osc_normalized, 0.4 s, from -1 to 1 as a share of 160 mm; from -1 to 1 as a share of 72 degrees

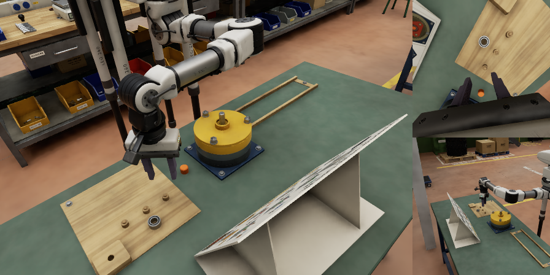R 664 -339 103, 1 1 -100, -69 -73 -1, 44. Base. Camera 1119 -533 591, -63 46 -63, 64 76 -8

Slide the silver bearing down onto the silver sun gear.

[0.176, -0.347, -0.209, 0.003, 0.005, 0.027, 0.20, 0.000, 0.000, 0.000]
